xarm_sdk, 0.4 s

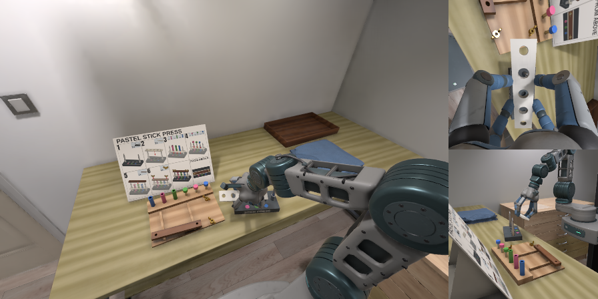R 437 -80 142, 44 0 -90, 49 -84 24, 56, tips 0 -37 156, 38 0 157, 0 38 157, -37 0 157. Base. Camera 21 136 725, 75 -24 -61, -31 -95 0
arm.set_servo_cartesian([437.0, -80.1, 142.3, 165.1, -21.6, 35.8])
arm.set_gripper_position(296)
arm.move_thumb(0.0, -37.1, 156.4)
arm.move_index(37.9, 0.0, 157.2)
arm.move_middle(0.0, 37.7, 157.3)
arm.move_ring(-37.3, 0.0, 157.1)
base.move(0.0, 0.0, 0.0)

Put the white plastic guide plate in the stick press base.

arm.set_servo_cartesian([443.5, -148.8, 161.3, 174.0, -6.9, 31.9])
arm.set_gripper_position(217)
arm.move_thumb(0.0, -23.8, 151.6)
arm.move_index(15.8, 0.0, 148.4)
arm.move_middle(0.0, 14.3, 148.0)
arm.move_ring(-14.9, 0.0, 148.4)
base.move(0.2, 0.0, 0.0)
